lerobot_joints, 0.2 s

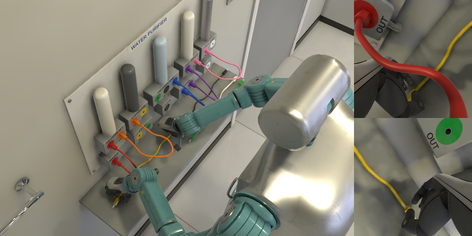R joints 50 16 -83 71 12 -68 66, 517 -118 918, 0 -26 -97, 100 3 -1, 5, tips 18 32 106, 18 62 108, 6 43 74. L joints 22 12 -32 77 -14 -69 40, 500 224 906, -5 26 -97, -98 -18 1, 5, tips 18 -32 106, 18 -62 108, 6 -43 74. Torso joints 502. Base. Camera -44 585 2273, 35 -47 -81, -80 -61 0
{"right_j1.pos": 50.0, "right_j2.pos": 15.8, "right_j3.pos": -83.0, "right_j4.pos": 70.7, "right_j5.pos": 12.0, "right_j6.pos": -67.7, "right_j7.pos": 65.9, "right_grip.pos": 5, "right_thumb_x.pos": 17.8, "right_thumb_y.pos": 32.3, "right_thumb_z.pos": 106.5, "right_index_x.pos": 18.3, "right_index_y.pos": 61.6, "right_index_z.pos": 108.1, "right_middle_x.pos": 6.0, "right_middle_y.pos": 43.3, "right_middle_z.pos": 74.1, "left_j1.pos": 21.6, "left_j2.pos": 12.2, "left_j3.pos": -32.3, "left_j4.pos": 77.2, "left_j5.pos": -14.1, "left_j6.pos": -69.0, "left_j7.pos": 39.8, "left_grip.pos": 6, "left_thumb_x.pos": 18.0, "left_thumb_y.pos": -32.2, "left_thumb_z.pos": 106.5, "left_index_x.pos": 18.2, "left_index_y.pos": -61.9, "left_index_z.pos": 107.7, "left_middle_x.pos": 6.3, "left_middle_y.pos": -43.2, "left_middle_z.pos": 74.4, "t1.pos": 502.2, "forward.pos": 0.0, "left.pos": 0.0, "turn_left.pos": 0.0}

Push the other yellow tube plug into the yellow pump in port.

{"right_j1.pos": 49.5, "right_j2.pos": 13.5, "right_j3.pos": -83.7, "right_j4.pos": 66.1, "right_j5.pos": 11.0, "right_j6.pos": -65.9, "right_j7.pos": 66.7, "right_grip.pos": 5, "right_thumb_x.pos": 18.0, "right_thumb_y.pos": 31.9, "right_thumb_z.pos": 106.8, "right_index_x.pos": 18.5, "right_index_y.pos": 62.1, "right_index_z.pos": 108.2, "right_middle_x.pos": 5.9, "right_middle_y.pos": 43.1, "right_middle_z.pos": 74.6, "left_j1.pos": 21.7, "left_j2.pos": 11.8, "left_j3.pos": -32.4, "left_j4.pos": 75.2, "left_j5.pos": -14.5, "left_j6.pos": -67.5, "left_j7.pos": 40.4, "left_grip.pos": 6, "left_thumb_x.pos": 18.1, "left_thumb_y.pos": -32.2, "left_thumb_z.pos": 106.0, "left_index_x.pos": 18.0, "left_index_y.pos": -61.3, "left_index_z.pos": 108.1, "left_middle_x.pos": 6.3, "left_middle_y.pos": -43.2, "left_middle_z.pos": 74.5, "t1.pos": 502.1, "forward.pos": -0.1, "left.pos": -0.1, "turn_left.pos": 0.0}
